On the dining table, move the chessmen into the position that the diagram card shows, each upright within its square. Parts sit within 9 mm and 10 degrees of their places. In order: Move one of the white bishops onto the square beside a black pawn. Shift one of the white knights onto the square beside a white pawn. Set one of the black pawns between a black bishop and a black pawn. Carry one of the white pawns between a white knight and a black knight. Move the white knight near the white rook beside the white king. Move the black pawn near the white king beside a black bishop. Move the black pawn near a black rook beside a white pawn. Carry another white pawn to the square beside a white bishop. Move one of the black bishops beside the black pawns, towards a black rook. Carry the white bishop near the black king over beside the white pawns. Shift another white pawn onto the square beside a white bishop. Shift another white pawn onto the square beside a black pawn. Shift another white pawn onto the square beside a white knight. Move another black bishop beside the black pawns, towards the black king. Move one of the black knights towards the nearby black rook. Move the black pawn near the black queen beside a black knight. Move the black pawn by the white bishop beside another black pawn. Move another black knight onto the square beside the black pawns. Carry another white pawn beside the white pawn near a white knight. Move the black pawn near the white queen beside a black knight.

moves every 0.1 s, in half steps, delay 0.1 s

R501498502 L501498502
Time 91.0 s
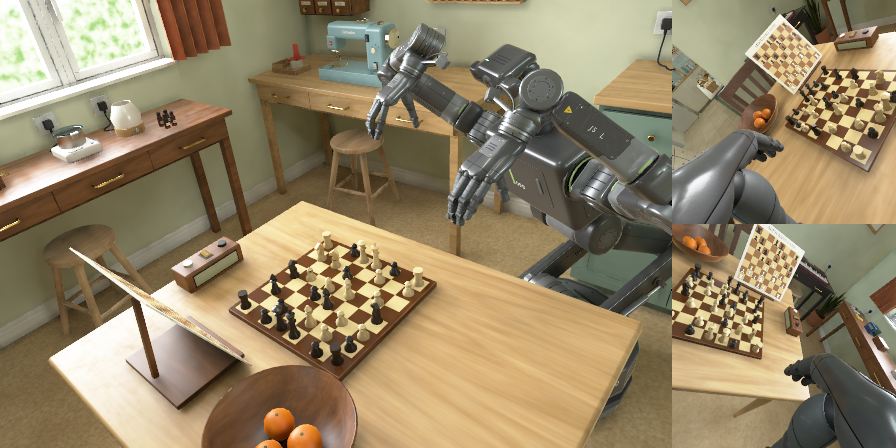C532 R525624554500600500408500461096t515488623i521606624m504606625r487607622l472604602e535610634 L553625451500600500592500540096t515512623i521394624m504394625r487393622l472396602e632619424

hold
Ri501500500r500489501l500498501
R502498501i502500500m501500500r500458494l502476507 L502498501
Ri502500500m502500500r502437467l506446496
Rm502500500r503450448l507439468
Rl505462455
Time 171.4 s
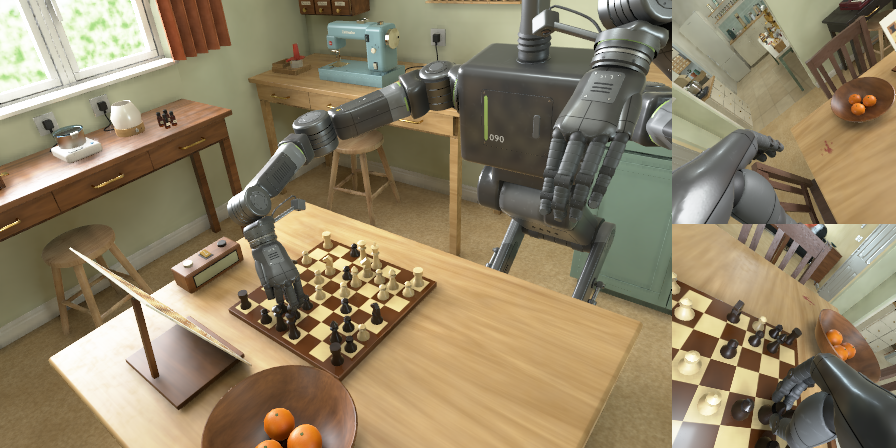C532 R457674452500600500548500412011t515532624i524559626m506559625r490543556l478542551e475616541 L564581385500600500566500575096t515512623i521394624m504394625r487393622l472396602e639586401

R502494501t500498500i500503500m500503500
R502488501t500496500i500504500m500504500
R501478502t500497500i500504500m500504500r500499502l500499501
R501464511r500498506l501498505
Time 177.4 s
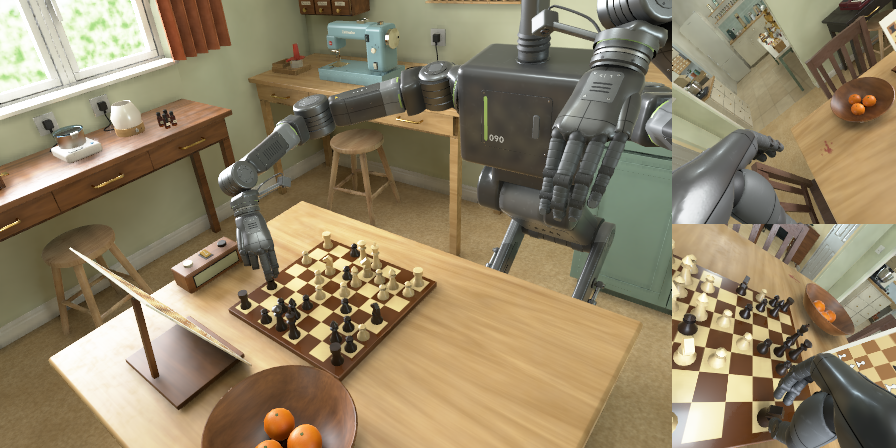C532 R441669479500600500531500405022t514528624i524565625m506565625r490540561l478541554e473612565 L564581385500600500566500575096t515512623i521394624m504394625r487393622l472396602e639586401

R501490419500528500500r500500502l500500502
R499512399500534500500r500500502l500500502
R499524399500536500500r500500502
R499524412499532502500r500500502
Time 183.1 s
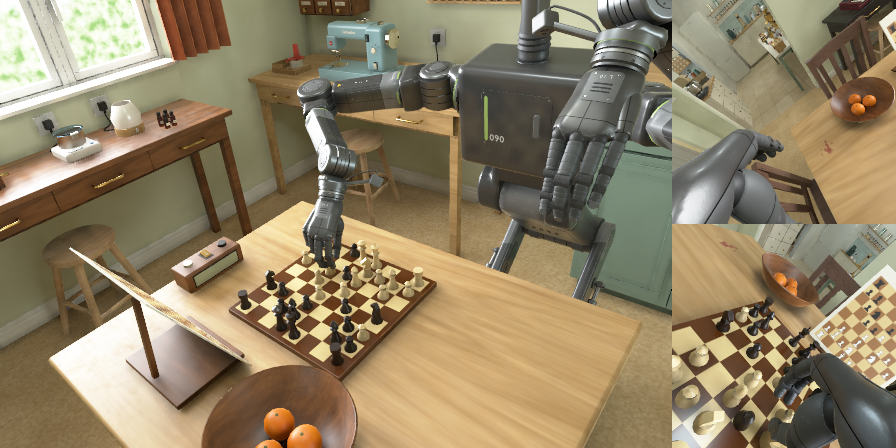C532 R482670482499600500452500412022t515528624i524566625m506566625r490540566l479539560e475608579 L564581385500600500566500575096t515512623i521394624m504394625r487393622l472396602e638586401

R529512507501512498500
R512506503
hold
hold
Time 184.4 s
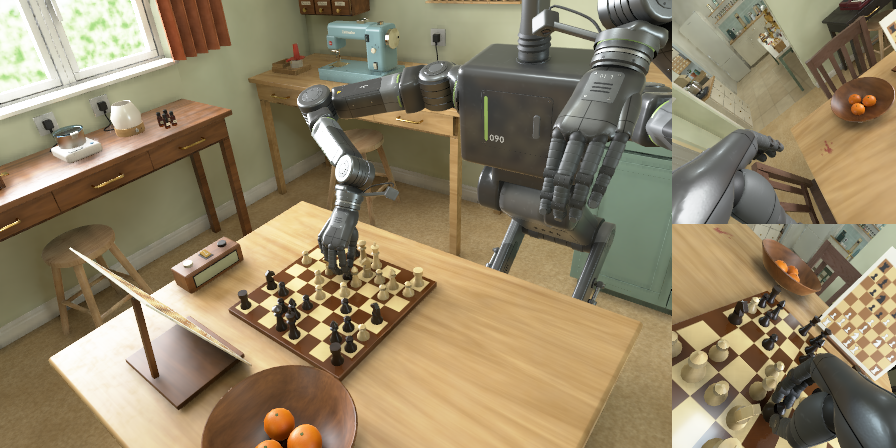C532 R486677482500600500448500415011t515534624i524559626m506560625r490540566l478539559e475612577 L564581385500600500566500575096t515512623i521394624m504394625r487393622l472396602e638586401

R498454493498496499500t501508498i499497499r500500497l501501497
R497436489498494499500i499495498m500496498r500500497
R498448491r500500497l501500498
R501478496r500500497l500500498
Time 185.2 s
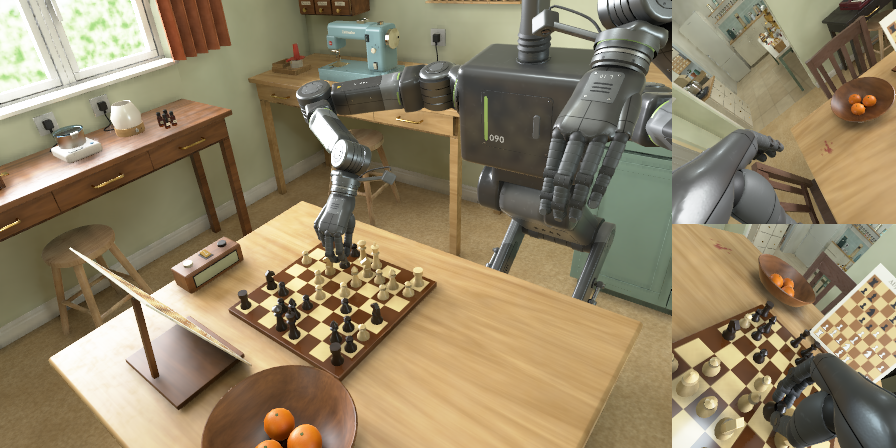C532 R486667480500600500450500413009t515535624i524560625m506560625r491540558l479540553e475609578 L564581385500600500566500575096t515512623i521394624m504394625r487393622l472396602e638586401

R488486469500484500500e494490479
R479480446500474500500t501509497l500501499e489486459
R471478429499468502500r499501499l500501499
R472498427499466502500t501510497i499495499m500496499
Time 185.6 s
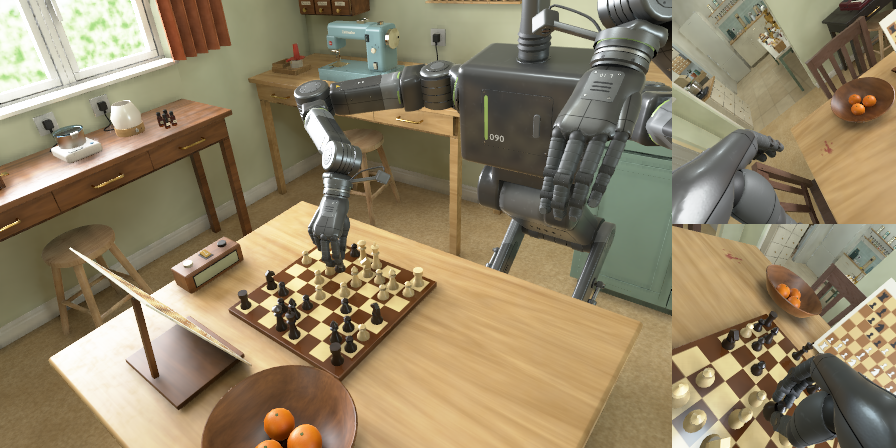C532 R482664471500600500465500406009t515536624i524560625m506560625r490541557l478541552e473607570 L564581385500600500566500575096t515512623i521394624m504394625r487393622l472396602e638586401

R474530434500470500500i499494498m500495498r499501499
R482556455500478500500r500502499
R492560479
R497548495498496501500
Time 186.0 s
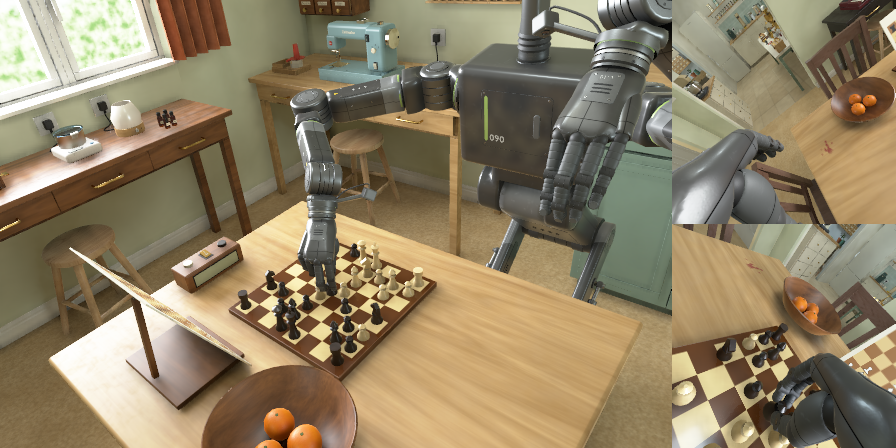C532 R477673460500600501480501402009t515536624i524559625m506560625r490543556l478542551e472611561 L564581385500600500566500575096t515512623i521394624m504394625r487393622l472396602e639586401

R501530502
R501512502
R501504502
hold
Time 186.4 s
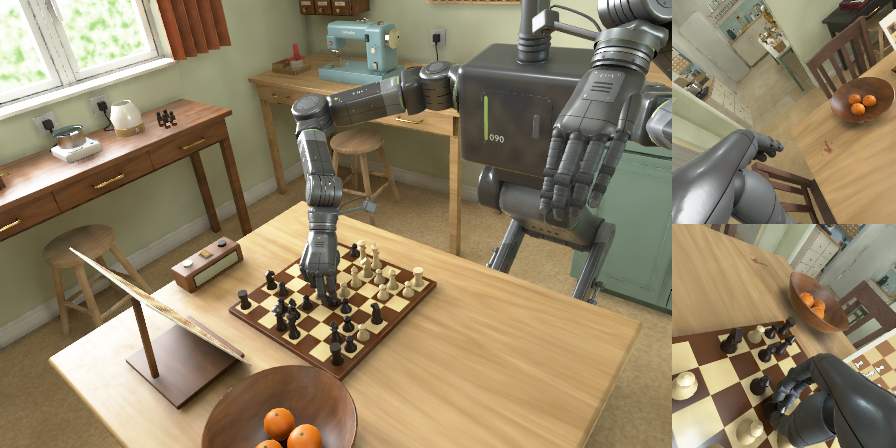C532 R478677460500600500480500402009t515536624i524559625m506560625r490543556l478542551e473613561 L564581385500600500566500575096t515512623i521394624m504394625r487393622l472396602e639586401

hold
hold
Rt501505498i499497499m500498499
R500496500502500501500t501500500i500499500m500499500
Rt500499500i500501500m500501500
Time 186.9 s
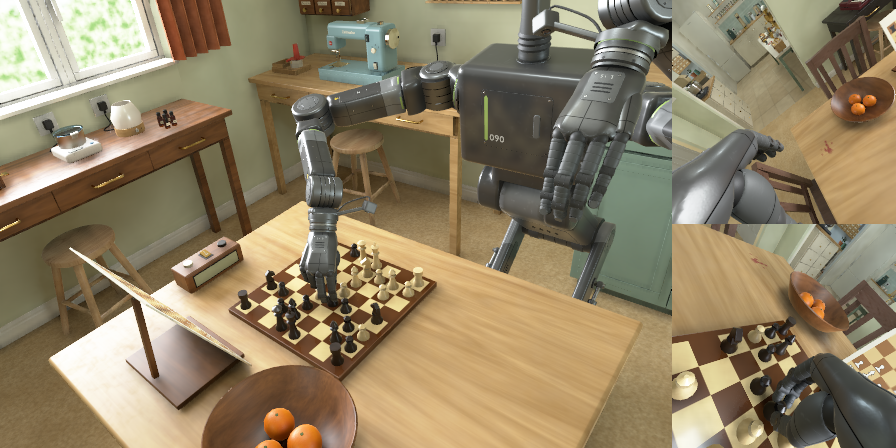C532 R478678460500600500480500402009t515535624i524559625m506560625r490543556l478542551e473613561 L564581385500600500566500575096t515512623i521394624m504394625r487393622l472396602e639586401

R502496501t500499500i500502500m500502500
Rt500498500i500503500m500503500
R502494501t500498500i500503500m500503500
R502488501t500495500i500504500m500505500r500499504l501498502
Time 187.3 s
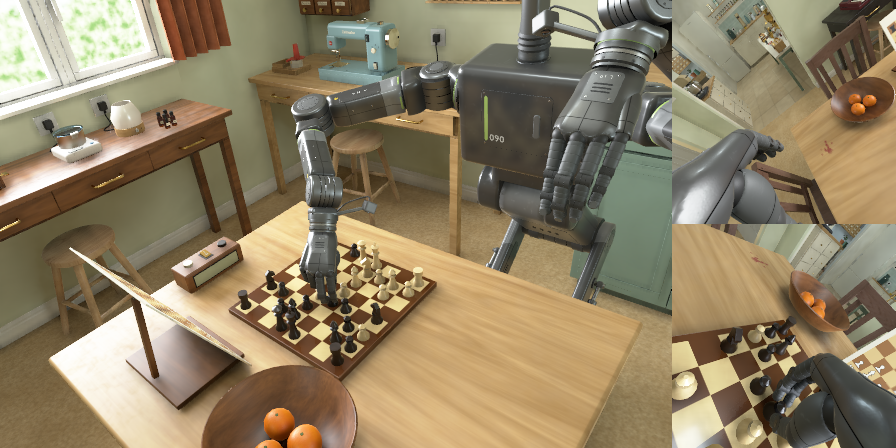C532 R477677460500600501480500402014t515533624i524562625m506562625r490543556l478542551e473612561 L564581385500600500566500575096t515512623i521394624m504394625r487393622l472396602e639586401

R502478501m500502500l501497503
R507462496500506500500r500498507l500498505
R518450489500512500500e497482491
R537458475500522500500r500501503e497486468
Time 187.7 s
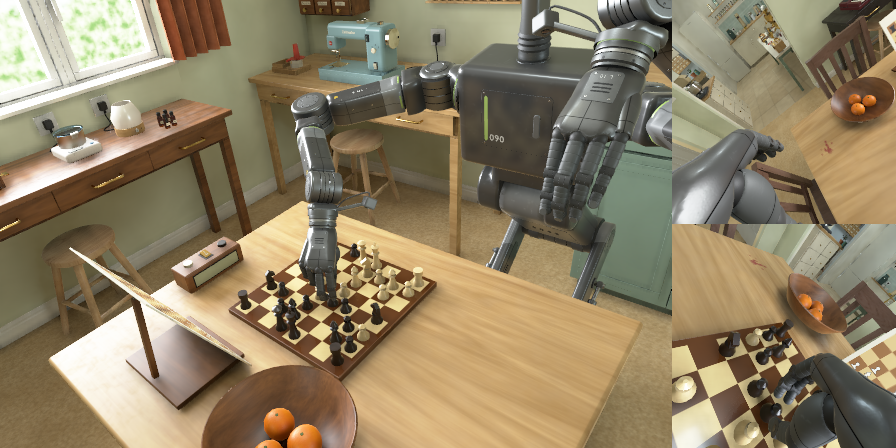C532 R478674460500600501479501402022t515529624i524565625m506566625r490541560l479539554e473611561 L564581385500600500566500575096t515512623i521394624m504394625r487393622l472396602e639586401

R551476467500530500500r500500502l501500502
R558490461500536500500r500500502
R560496459500538500500r500499502l500500502
R560498459500538500500l500500502
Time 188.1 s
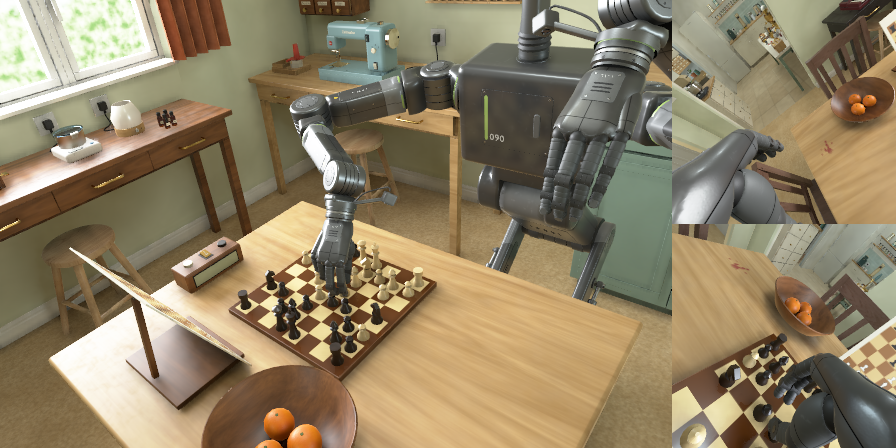C532 R487668454500600500461500408022t515528624i524565625m506565625r490541564l479539558e472611552 L564581385500600500566500575096t515512623i521394624m504394625r487393622l472396602e639585401

R558498461499536502500
R550498467499532502500e516510424
R539498474500526500500e516506438
R523498486e511502464
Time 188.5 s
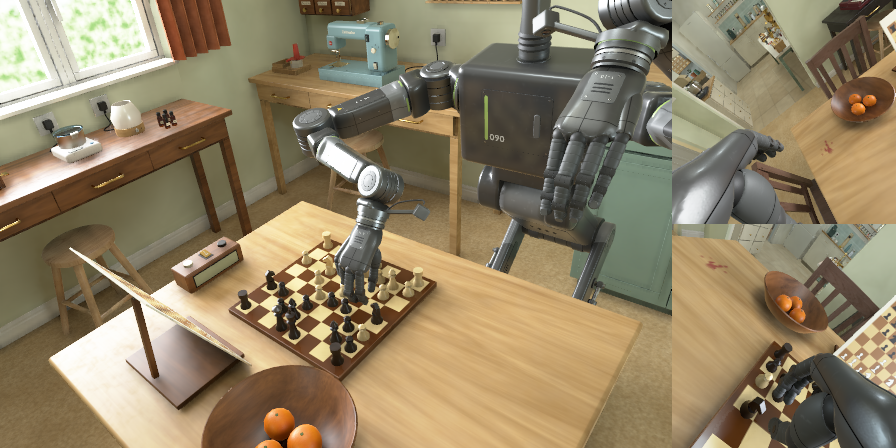C532 R499668445500600500437500422022t515528624i524566625m506565625r490540566l479539559e476614533 L564581385500600500566500575096t515512623i521394624m504394625r487393622l472396602e639586401

hold
R501498502500500500500
hold
hold
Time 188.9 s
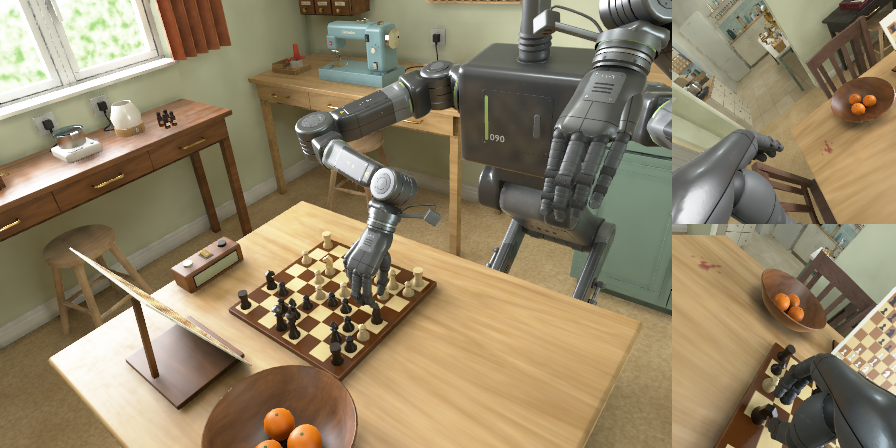C532 R501668444500600501434500425022t515528624i524566625m506565625r490540566l479539559e477614531 L564581385500600500566500575096t515512623i521394624m504394625r487393622l472396602e639585401

R499522502t500505500i500495500m500496500
R499544502
R501540502i500495500m500496500
R499518502t500504500i500495500m500496500
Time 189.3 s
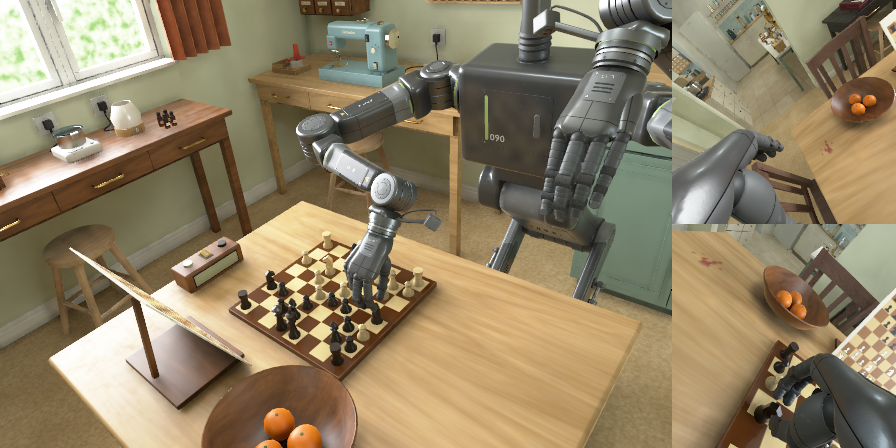C532 R501673444500600501434500425014t515532624i524561625m506562625r490540566l479539559e477618531 L564581385500600500566500575096t515512623i521394624m504394625r487393622l472396602e639586401

Rt500504500i500495500m500496500
R501500502t500504500i500494500m500496500
Rt501500500m500496500
R501496502t501502499i499498499m500499500
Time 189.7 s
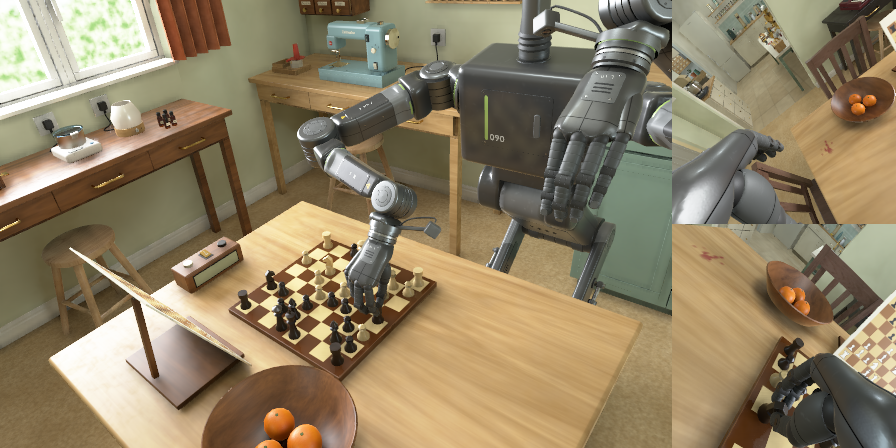C532 R501675444500600501434500425008t515535625i524557626m506558625r490540566l479539559e478618531 L564581385500600500566500575096t515512623i521394624m504394625r487393622l472396602e639585401

R499490502t501507498i499497499m500499499r500500499l500500499
R498480501498498499500t501513496i499496498m500498498r500500497l501500497
R482468503498490499500t501513496i499495498m500496498
R471462506500482500500i498494498m499495498r500500497l501501497
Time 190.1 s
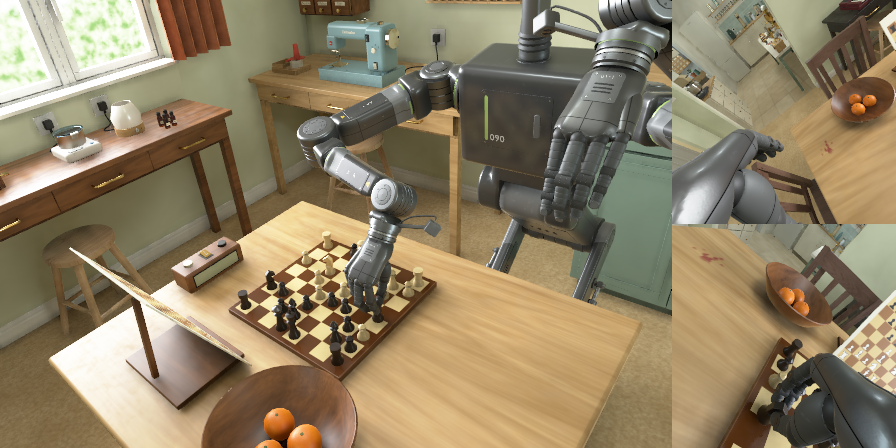C532 R501672444500600500435500424006t515536624i524556626m507558625r490540564l479539557e477617533 L564581385500600500566500575096t515512623i521394624m504394625r487393622l472396602e639585401

R475472505500484500500i498493498m499494498r500500497l501501498
Rl500500498
R499498502r500500497l500500498
hold
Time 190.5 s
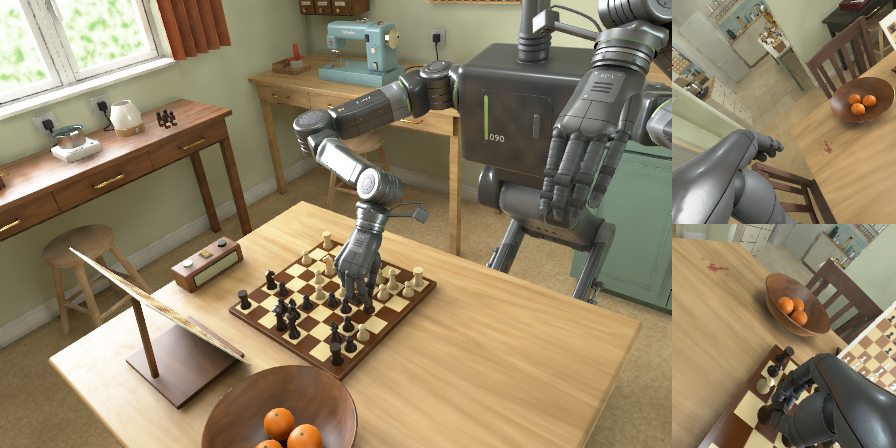C532 R497668444500600500442500419006t514536624i524556626m506558625r490540561l479540555e475614536 L564581385500600500566500575096t515512623i521394624m504394625r487393622l472396602e639585401

Rr500501497l500501498
hold
hold
R499500504r499501498l500501499
hold
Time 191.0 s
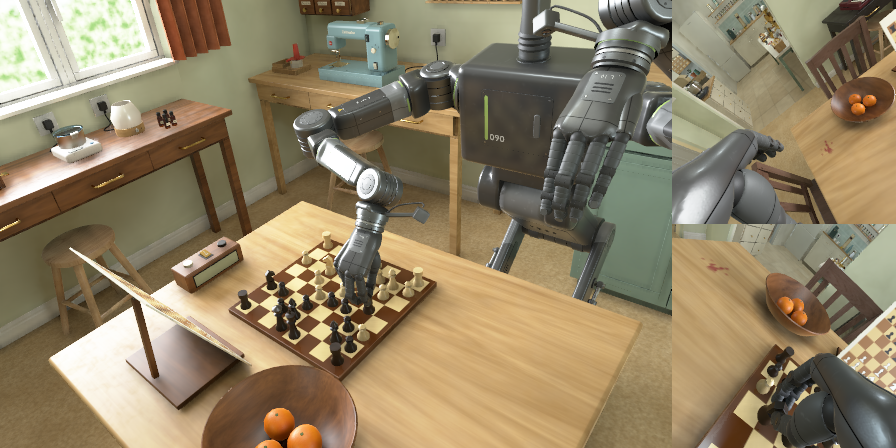C532 R496668444500600500442500419006t514536624i524556626m506557625r490541557l479541552e475614536 L564581385500600500566500575096t515512623i521394624m504394625r487393622l472396602e639585401

hold
R501498502
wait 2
R487492502500492500500
R472486504500482500500e491482524
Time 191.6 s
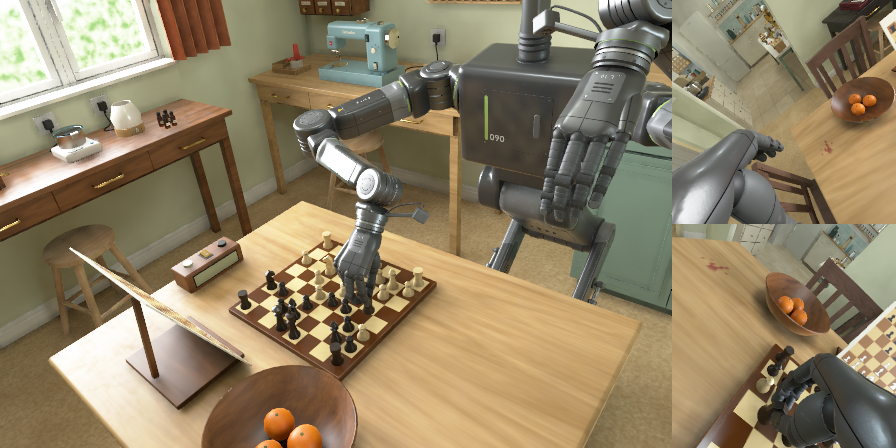C532 R496669445500600500442500418006t514536624i524556626m506557625r490542556l478541551e475614536 L564581385500600500566500575096t515512623i521394624m504394625r487393622l472396602e639585401

R458480506500472500500e488474534
R453480509500468500500
R450480508500466500500
R448486506498466499500
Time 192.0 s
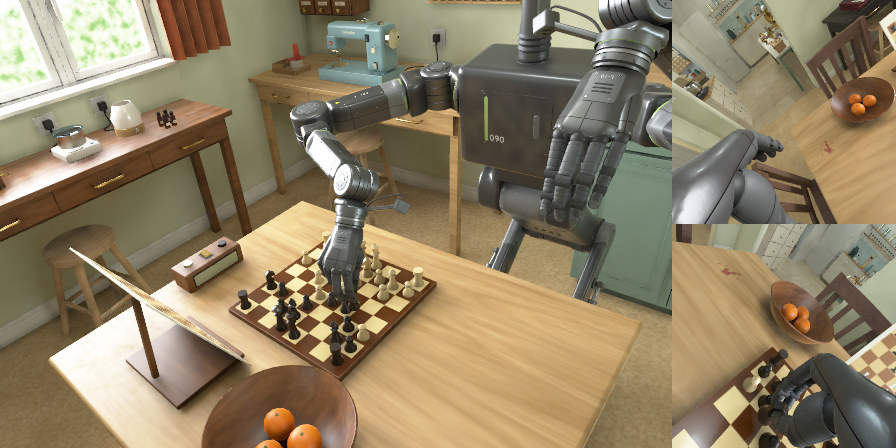C532 R488665446500600501459501409006t514536624i524556626m506557625r490542556l478541551e473610542 L564581385500600500566500575096t515512623i521394624m504394625r487393622l472396602e639586401

R453510505498470499500
R458534506498474501500
R475548505500482500500
R488546505500492500500
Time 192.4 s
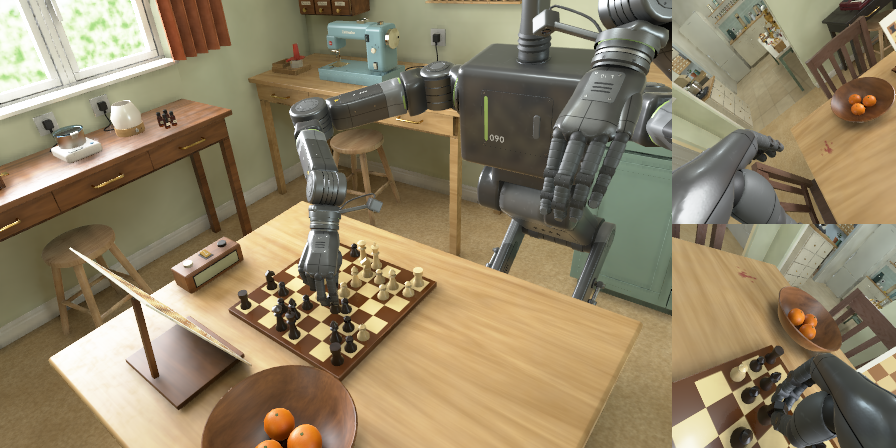C532 R478670446500600500479500402006t514536624i524556626m506557625r490542556l478541551e473611548 L564581385500600500566500575096t515512623i521394624m504394625r487393622l472396602e639586401

R499534502
R501518502
R502504501
R501502502
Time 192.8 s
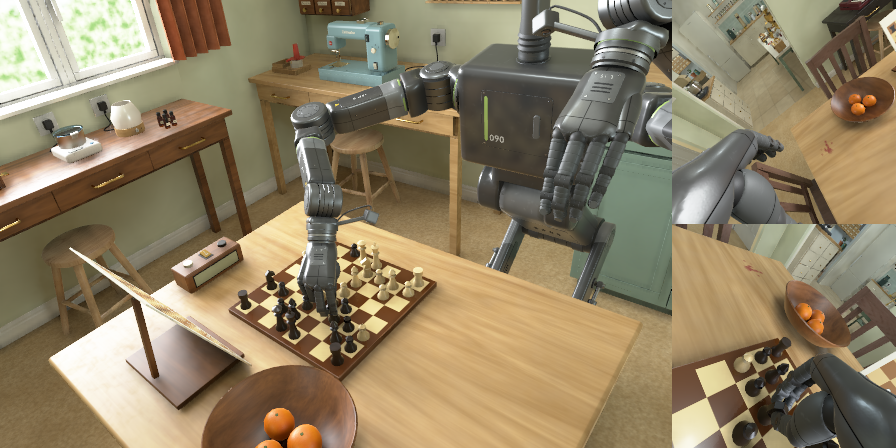C532 R478675446500600500480500402005t514536624i523556626m506557625r490542556l478541551e473613548 L564581385500600500566500575096t515512623i521394624m504394625r487393622l472396602e639586401

hold
hold
Rt501505499i500497499m500498499r500501500
R502500501t500501500i500501500m500500501r500500499
Rt500499500m500501500r500499500
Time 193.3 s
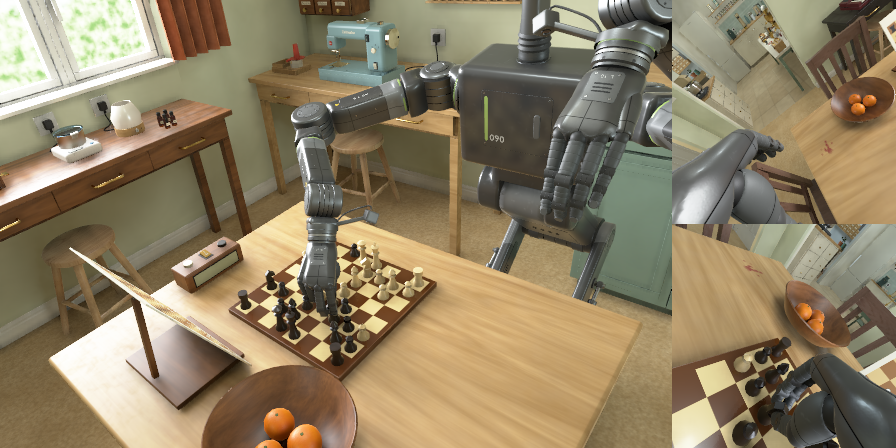C532 R478675446500600500480500402006t514535624i524556626m506557625r490542556l478541551e473614548 L564581385500600500566500575096t515512623i521394624m504394625r487393622l472396602e638586401

Rt500499500i500502500m500502500r500499500
R499498502t500498500i500502500m500503500
R501494502t500498500i500503500m500503500r500501500
R501486502t501494500i500509500m500506500r500499502l500499501
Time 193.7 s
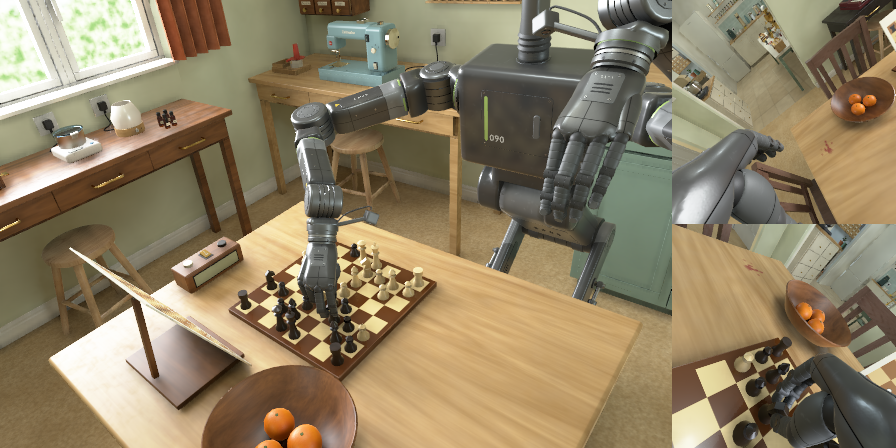C532 R478675446500600500480500402010t514534625i524558626m506559625r490541556l478541551e473614547 L564581385500600500566500575096t515512623i521394624m504394625r487393622l472396602e638586401

R502478501r500499506l501497503
R505460497500496500500i500505500r500499505l501498505e497476495
R514450489500490500500l500500504
R530458476500480500500r500500502l500500503
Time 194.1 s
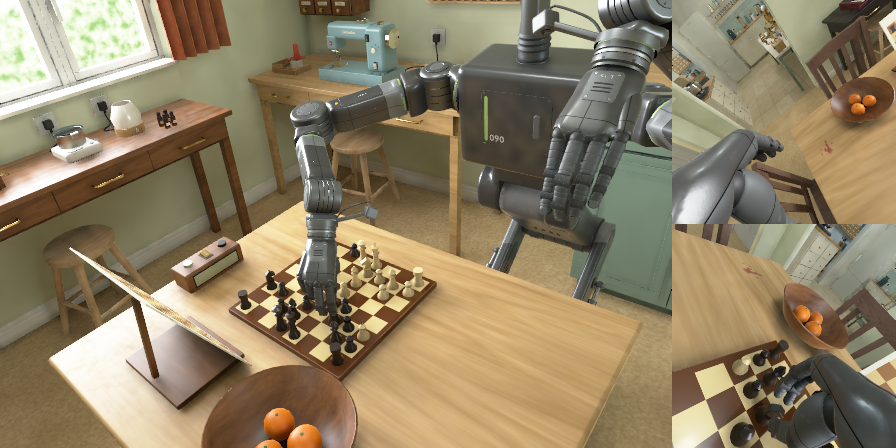C532 R478670446500600500482500402023t515528625i524566626m506565625r490540561l479539555e473610547 L564581385500600500566500575096t515512623i521394624m504394625r487393622l472396602e639585401

R546484464500472500500r500500502
R553508455500466500500r500500502l500500502
R551522455500468500500r500500502
R545526461500472500500r500500502l501500502
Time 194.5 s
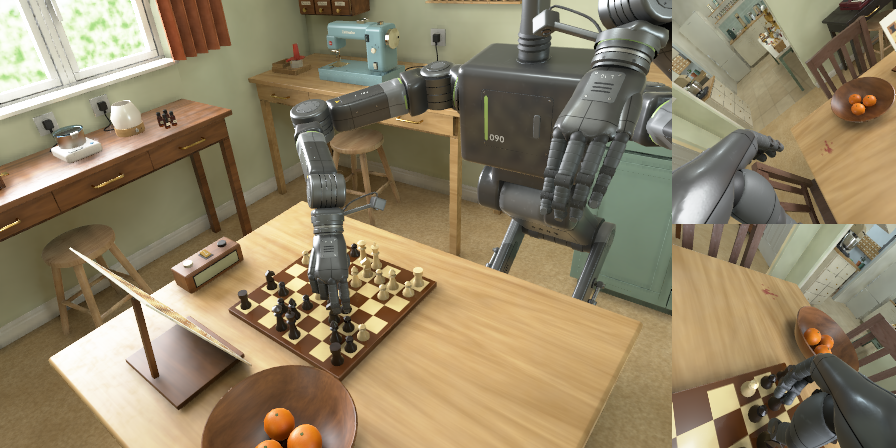C532 R487668438500600500502500400023t515528625i524566626m506565625r490540564l478539558e474611538 L564581385500600500566500575096t515512623i521394624m504394625r487393622l472396602e639586401

R536520471500478500500r500500502l501500501
R521510485499486502500
R509502497
hold
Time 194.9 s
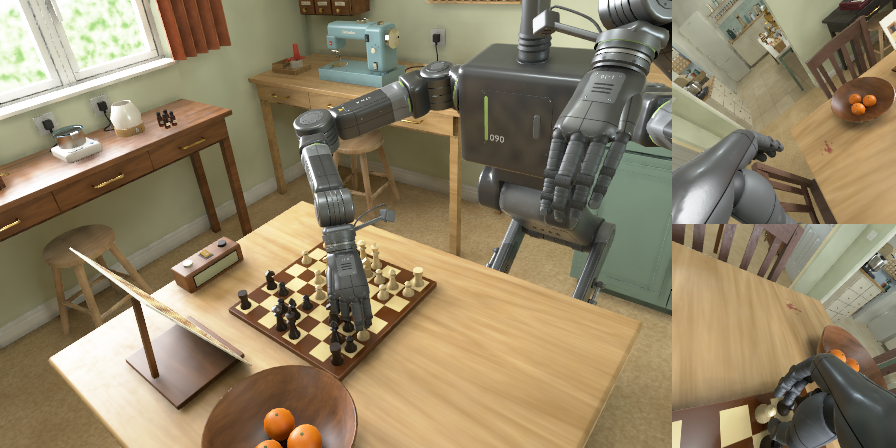C532 R493672433499600501515501401023t515528625i524566626m506565625r490540566l479539559e476613533 L564581385500600500566500575096t515512623i521394624m504394625r487393622l472396602e639586401

hold
hold
R499518502t500503500i500496500m500497500
R499534502499500498500t500506500i500493500m500495500
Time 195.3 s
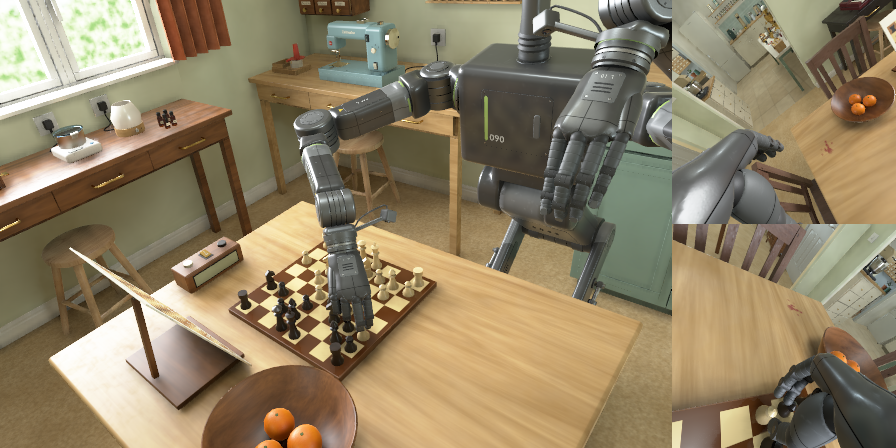C532 R493673433499600500515500401022t515528625i524565626m506565625r490540566l479539559e476614533 L564581385500600500566500575096t515512623i521394624m504394625r487393622l472396602e639585401

R501532502m500495500e503512497
R501516502t500505500i500494500m500495500
Rt500505500m500495500
R501498502t500504499i500497499m500498499
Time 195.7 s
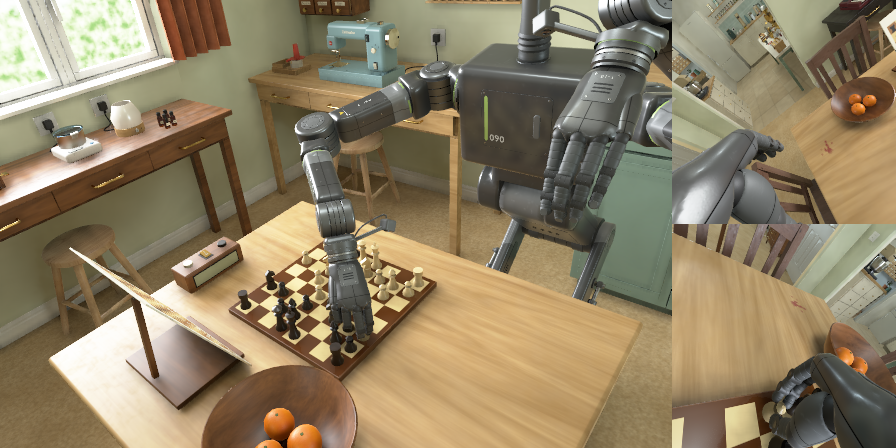C532 R493677433500600500515500401012t515533625i524559626m506560626r490540566l479539559e476615533 L564581385500600500566500575096t515512623i521394624m504394625r487393622l472396602e639586401

R499490502t501508497i499496498m500497498r500500497l500500498
R499480502t501511496i499495497m500496497
R495452509500502500500r500500497l501500497
R492432519500504500500t501512497i499493498m500494498r500500497
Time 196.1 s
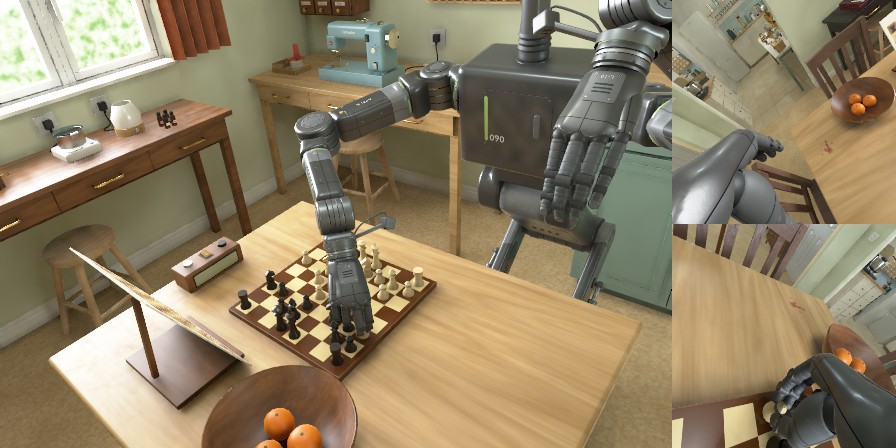C532 R493674433501600500515500401009t515535624i524558625m506559625r490540563l479539557e476614534 L564581385500600500566500575096t515512623i521394624m504394625r487393622l472396602e639586401

R493444517l501501498
Rr500500497l500500498
R501496502
R500498500i498493498r500501497l500500498
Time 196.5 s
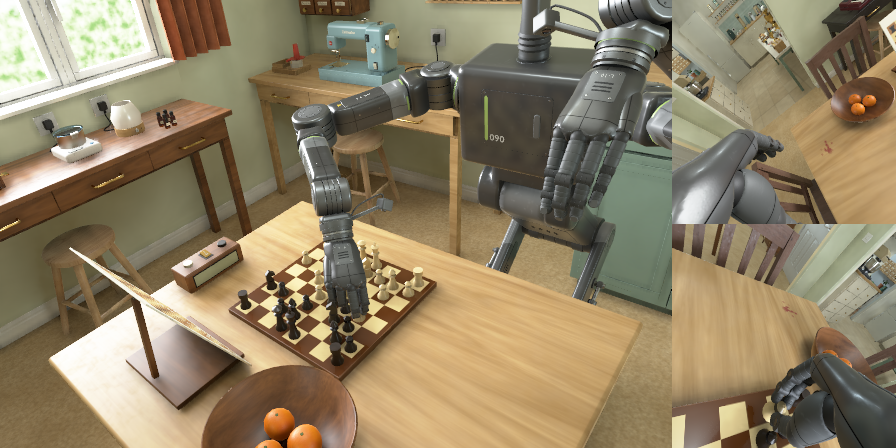C532 R492667435500600500513500401009t515535624i525558626m506559625r490540560l479540555e475611536 L564581385500600500566500575096t515512623i521394624m504394625r487393622l472396602e639586401

hold
R494494515500502500500t502512496r500501498l500501498
R480490540500506500500
R463484568499512502500r500501498l500501498
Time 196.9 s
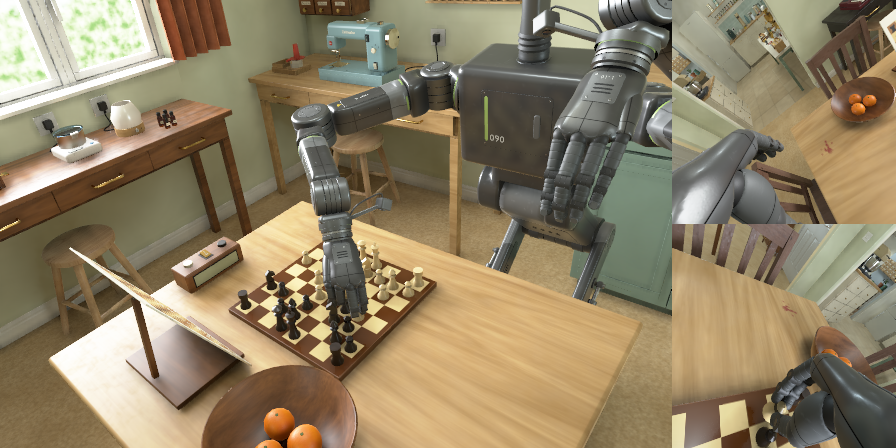C532 R491666437500600500513500401009t515535624i524558626m506559625r490541558l479540553e475611537 L564581385500600500566500575096t515512623i521394624m504394625r487393622l472396602e639586401

R451480588500516500500e486482588
R446478597500518500500e490476595
R446478599500518500500r499501499l500501500
R446480599500516500500
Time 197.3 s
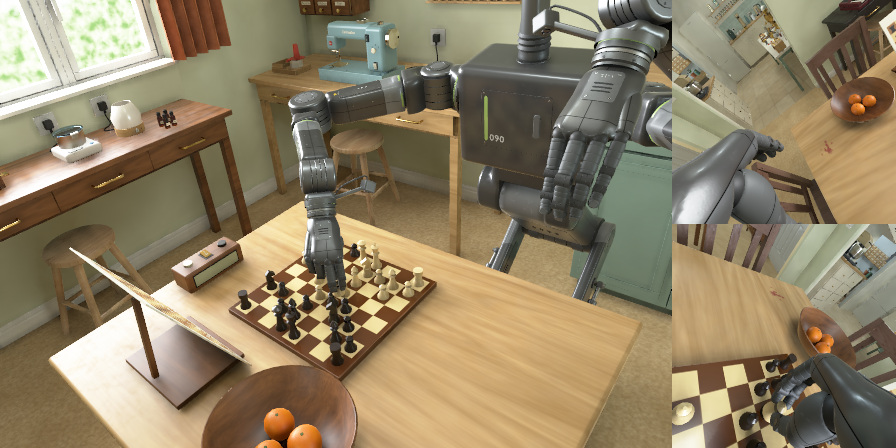C532 R481663454500600500501500400009t515535624i524558626m506559625r490542556l478541551e472607553 L564581385500600500566500575096t515512623i521394624m504394625r487393622l472396602e639586401

R444480598500518500500
R444490598502518501500
R446502597502518499500
R452528590501516498500
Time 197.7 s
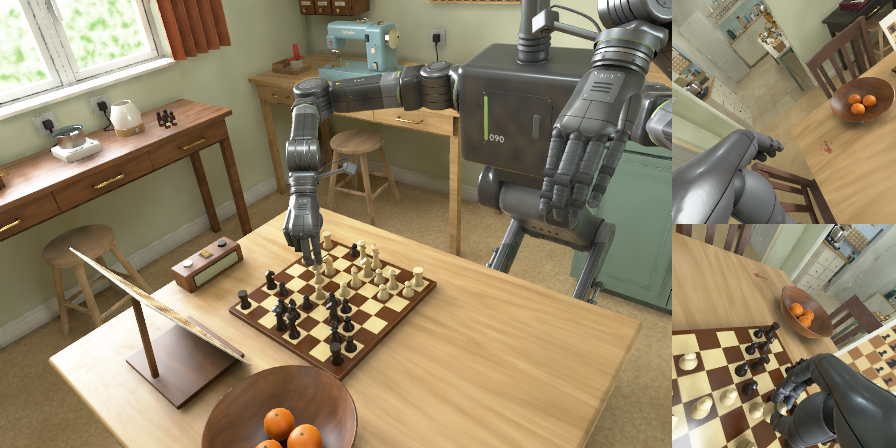C532 R468661476500600500487500401009t515535624i524558626m506559625r490542556l478542551e475605578 L564581385500600500566500575096t515512623i521394624m504394625r487393622l472396602e639586401

R459558575500512500500
R473574550502508501500
R486568527
R497548510500502500500
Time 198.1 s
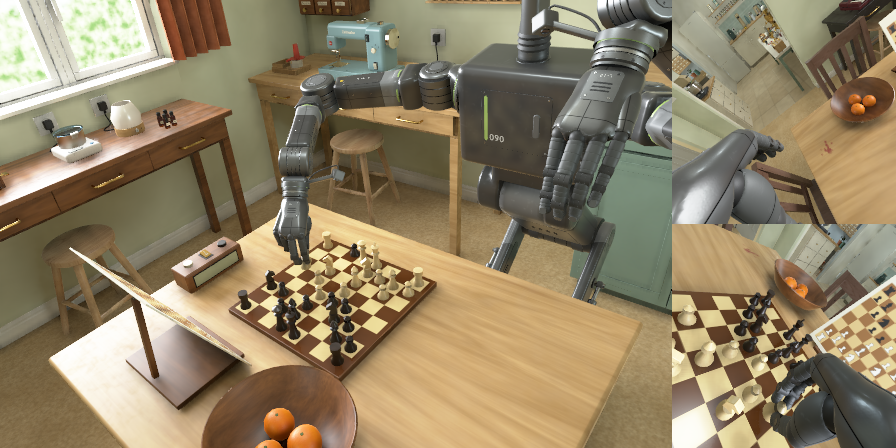C532 R461673488500600500481500402009t515535624i524558626m506559625r490542556l478542551e478607586 L564581385500600500566500575096t515512623i521394624m504394625r487393622l472396602e638586401

R501528502
R502512501e499498498
Re497494495
hold
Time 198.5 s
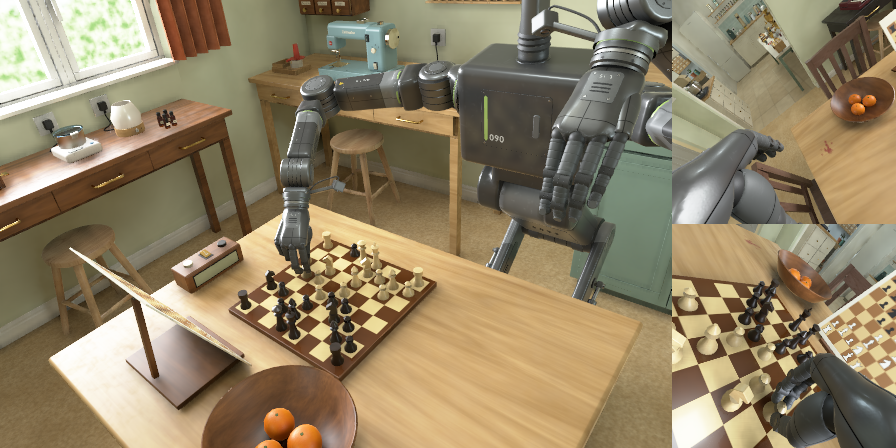C532 R461678488500600500480500402009t515535624i524558626m506559625r490542556l478542551e478607586 L564581385500600500566500575096t515512623i521394624m504394625r487393622l472396602e638586401

hold
Rt503512496r500501500
hold
hold
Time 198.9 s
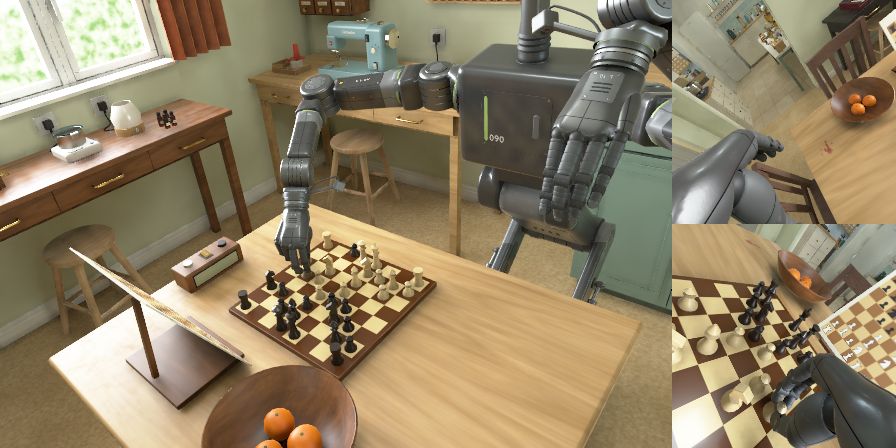C532 R461678488500600500480500402009t515535624i524558626m506559625r490543556l478542551e478607586 L564581385500600500566500575096t515512623i521394624m504394625r487393622l472396602e638586401

R502498499
hold
R502498499
hold
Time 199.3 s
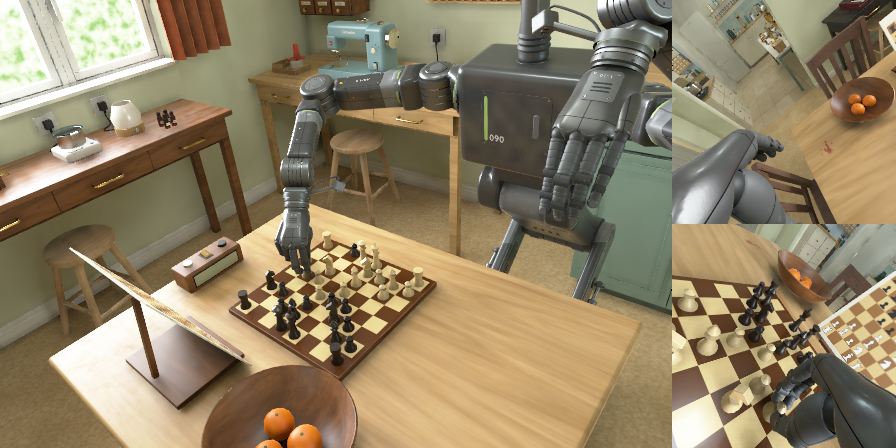C532 R461678488500600500480500402009t515535624i524558626m506558625r490543556l478542551e477607585 L564581385500600500566500575096t515512623i521394624m504394625r487393622l472396602e638586401

hold
Rt501506499i499496499m500497499
R502496501t499500500i500499500m500499500
Rt500499500i500501500m500501500
Rt500499500i500502500m500502500
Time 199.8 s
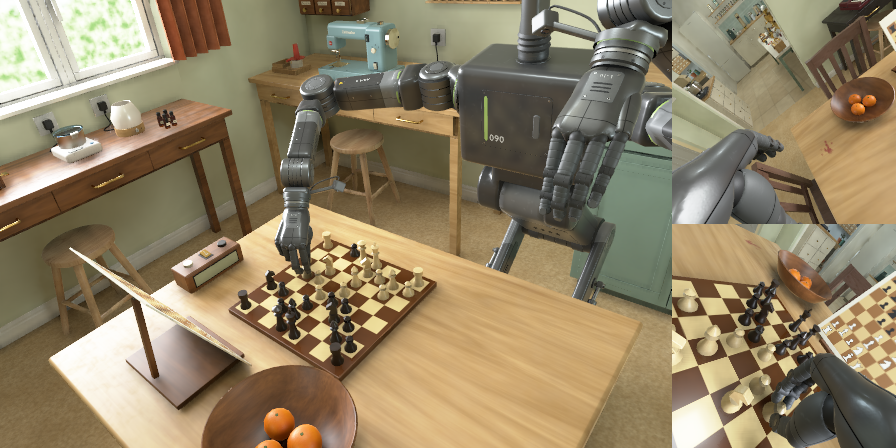C532 R461677488500600500480500402011t515533625i525558626m506559626r490543556l478542551e477607585 L564581385500600500566500575096t515512623i521394624m504394625r487393622l472396602e638586401

R502496501t501499500i500503500m500503500
R502494501t501498500i500503500m500503500
R502488501t500495500i499507500m500506500r500498503l501498502
R502480501t500496500m500504500r500497504l500499503
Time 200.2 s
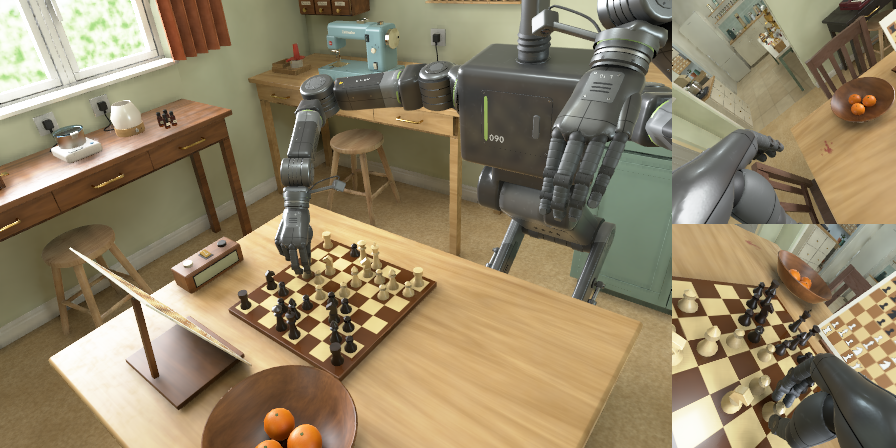C532 R461677488500600500480500402018t516530625i524563626m506563626r490543557l478541552e478607586 L564581385500600500566500575096t515512623i521394624m504394625r487393622l472396602e638586401

R507462504i499503500r500498507l501498505
R516450509499502502500l500500504
R537450522499506502500r500499503l500500502
R561462533500510500500r500500502l500500502
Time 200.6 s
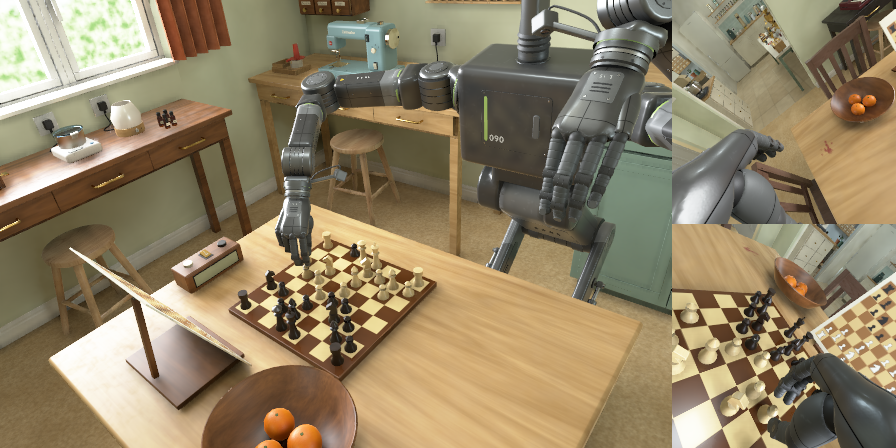C532 R463670489500600500479500402023t515528625i523566626m506566626r490540563l478540557e478606588 L564581385500600500566500575096t515512623i521394624m504394625r487393622l472396602e638586401

R575484541500512500500r500500502
R581504545500514500500r500500502
R583518545501514498500l501500501
R579522544501514498500r500500501
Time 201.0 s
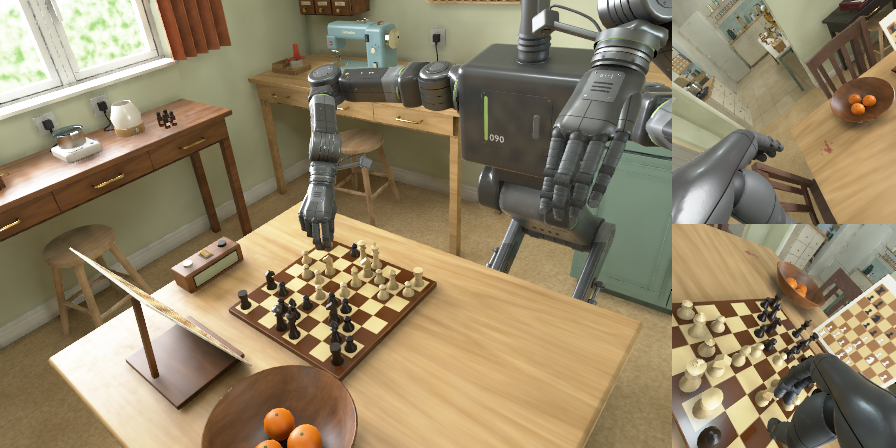C532 R478667497499600500471499404023t515528625i523566626m506566626r490540565l478540558e483604597 L564581385500600500566500575096t515512623i521394624m504394625r487393622l472396602e638586401

R568520537500510500500
R554514531500508500500l500499501
R532508518
hold
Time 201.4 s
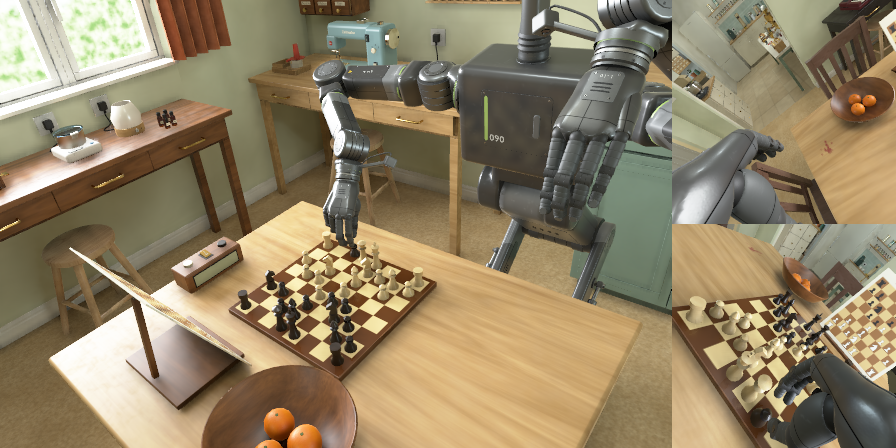C532 R491671504499600499464499407023t515528625i523566626m506566626r490540566l479539559e486603603 L564581385500600500566500575096t515512623i521394624m504394625r487393622l472396602e638586401

hold
hold
hold
hold
R502516501t500504500i500495500m500496500
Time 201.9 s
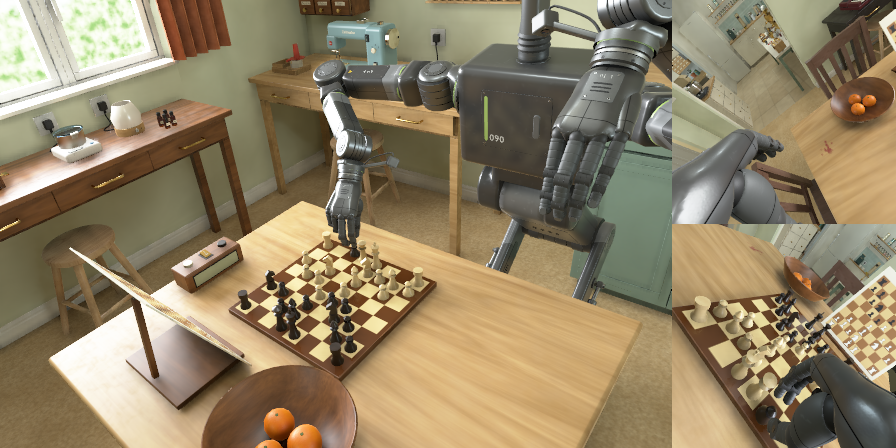C532 R491672505500600500464500407023t515528625i523566626m506566626r490540566l478539560e487603603 L564581385500600500566500575096t515512623i521394624m504394625r487393622l472396602e638586401

R502532501t500506500i500492500m500494500
R502532501t500506499i500492499
R500516500500502500500t500506499m500494499
Rt500503499i500497499m500498499
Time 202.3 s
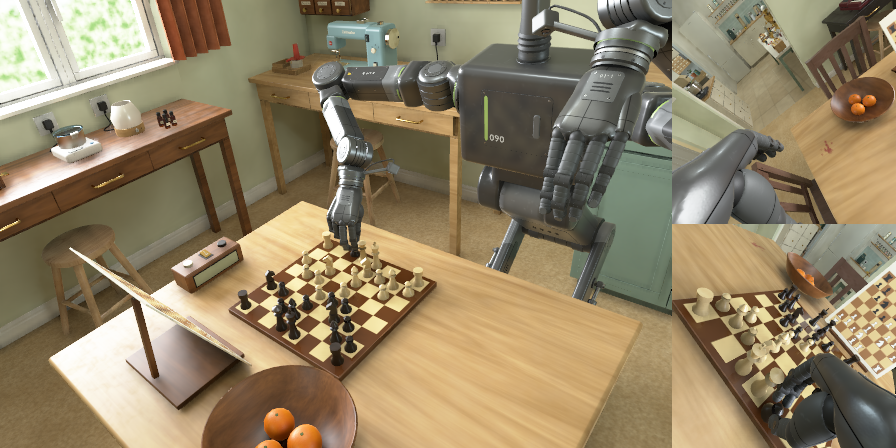C532 R491677505500600500464500407012t515533625i524558626m506560626r490540566l478539560e486605601 L564581385500600500566500575096t515512623i521394624m504394625r487393622l472396602e638586401

Rt500507498i500496499m500498499r500500498l500500499
R502492501t501511496i499494498m500496498r500500497l501500497
R498484499500498500500t501512497
R479472492500490500500t501511497i499494498m500494498r500500497l501501497
